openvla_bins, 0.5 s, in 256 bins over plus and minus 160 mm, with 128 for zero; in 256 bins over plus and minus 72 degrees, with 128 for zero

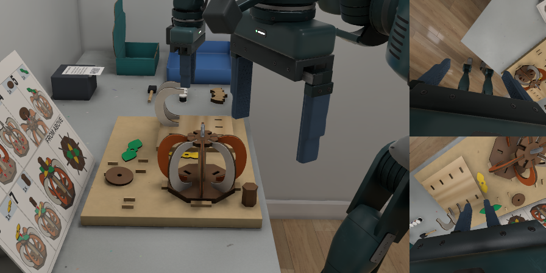R -37 -125 1069, -3 90 43, -25 41 -88, 26. L 73 -11 534, -2 90 44, -50 -39 77, 110. Base. Camera 563, 2 -90 -44

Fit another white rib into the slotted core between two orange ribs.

98 118 207 128 108 119 61 128 128 128 128 128 128 255 128 128 128
